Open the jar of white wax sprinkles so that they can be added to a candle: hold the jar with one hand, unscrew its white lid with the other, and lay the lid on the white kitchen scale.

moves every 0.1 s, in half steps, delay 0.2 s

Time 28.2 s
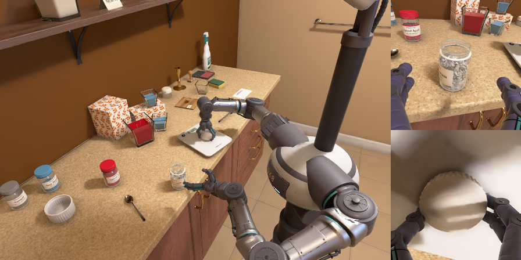C535 R503672483500600500595500470049t500467595i508529596m492525596e557640491 L491654403429520567568500573080t500546596i508454597m492455597e534641320

Rt500501500i500502500m500502500
Rt500499500i500504500m500504500
Rt500496500i500509500m500511500
Rt500495500i500510500m500514500
Rt500497500i500510500m500514500
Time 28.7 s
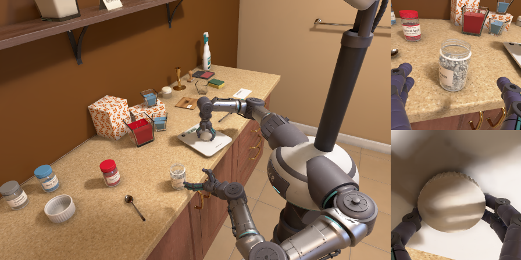C535 R503672483500600500595500470053t500464595i508530596m492527596e557640491 L491654403429520567568500573080t500546596i508454597m492455597e534641320

Rt500500501i500507500m500511500
Rt500502501i500504500
R500498500i500503500m500505499
R500478500503500503500t500497500i500506500m500503500
R502454499506500507500t500493500
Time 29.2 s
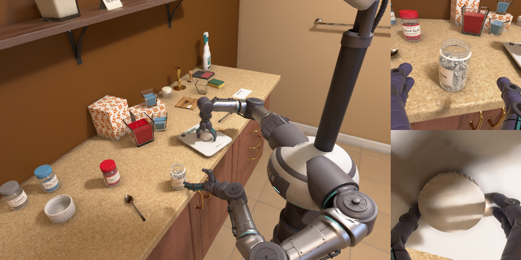C535 R503672483500600500595500470068t500462596i508540596m492542596e557640491 L491654403429520567568500573080t500546596i508454597m492455597e534641320

R502440499510500514500t500494500i500501500m500500501e505490503
R502438499516500520500e509488504
R501448498521500523500e511490503
R501462498520500526500m500499500e515492502
R502474499517500522500e517496502
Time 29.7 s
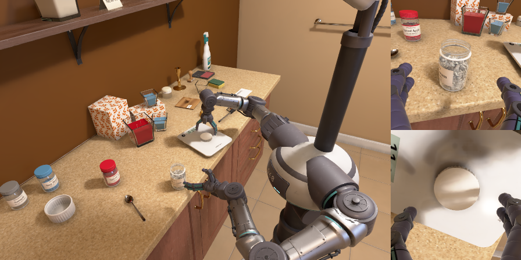C535 R503659483488599510594515471077t500456596i508544596m492544597e558638492 L491654403429520567568500573080t500546596i508454597m492455597e534641320

R502482499512500515500
R502490499507500509500
hold
hold
hold
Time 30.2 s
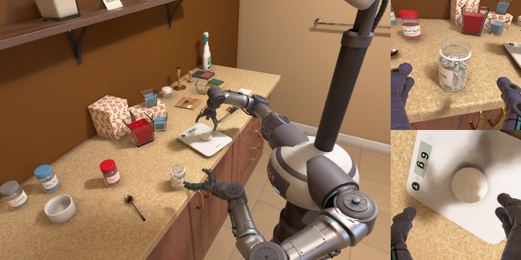C535 R503653483473594521591532473076t500456596i508544597m492543597e561637492 L491654403429520567568500573080t500546596i508454597m492455597e534641320

hold
hold
hold
hold
hold
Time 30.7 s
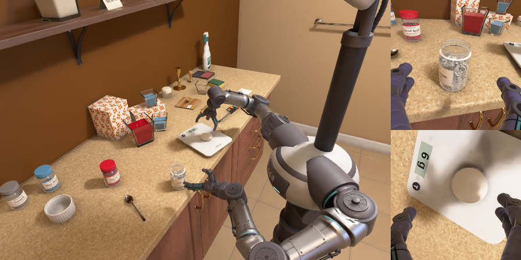C535 R503653483473594521591532473076t500456596i508544597m492543597e561637492 L491654403429520567568500573080t500546596i508454597m492455597e534641320

hold
hold
hold
hold
hold
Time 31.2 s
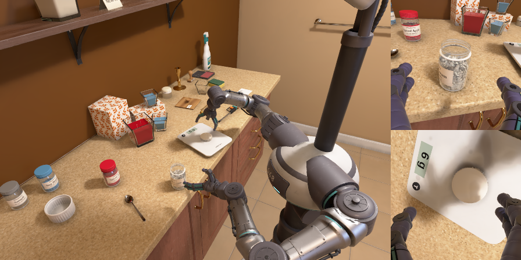C535 R503653483473594521591532473076t500456596i508544597m492543597e561637492 L491654403429520567568500573080t500546596i508454597m492455597e534641320

done
